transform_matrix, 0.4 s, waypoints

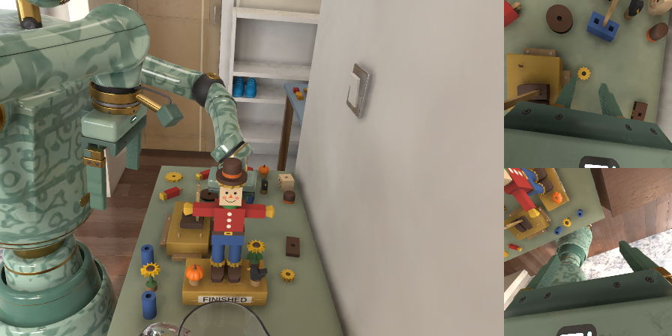R 361 -243 324, -9 0 -100, 0 -100 0, 110. L 501 96 80, 0 41 -91, 100 2 1, 43. Base. Camera 604 -717 635, -7 88 -48, 99 12 8
right matrix: 0.996 0.001 -0.088 0.361 0.001 -1.000 0.003 -0.243 -0.088 -0.003 -0.996 0.324; gripper: 0.110
left matrix: -0.021 1.000 0.001 0.501 0.913 0.018 0.407 0.096 0.407 0.010 -0.913 0.080; gripper: 0.043
base: 0.000 0.000 0.000

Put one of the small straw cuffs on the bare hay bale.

right matrix: 0.996 0.001 -0.088 0.361 0.001 -1.000 0.002 -0.243 -0.088 -0.002 -0.996 0.324
left matrix: -0.028 1.000 -0.003 0.492 0.913 0.027 0.408 0.120 0.408 0.009 -0.913 0.018
